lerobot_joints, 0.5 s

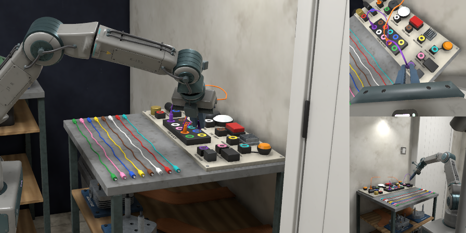R joints 37 37 30 73 17 65 -81, 677 -86 113, 27 50 -83, 88 -48 0, 11. Torso joints 372. Base. Camera 315 -1588 606, 18 94 -29, 98 -19 2
{"j1.pos": 37.3, "j2.pos": 37.2, "j3.pos": 30.2, "j4.pos": 73.0, "j5.pos": 16.9, "j6.pos": 65.5, "j7.pos": -81.0, "grip.pos": 10, "t1.pos": 372.2, "forward.pos": 0.0, "left.pos": 0.0, "turn_left.pos": 0.0}

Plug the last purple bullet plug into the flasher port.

{"j1.pos": 36.7, "j2.pos": 38.5, "j3.pos": 29.4, "j4.pos": 77.5, "j5.pos": 18.5, "j6.pos": 56.7, "j7.pos": -78.6, "grip.pos": 0, "t1.pos": 372.3, "forward.pos": 0.1, "left.pos": 0.0, "turn_left.pos": 0.0}
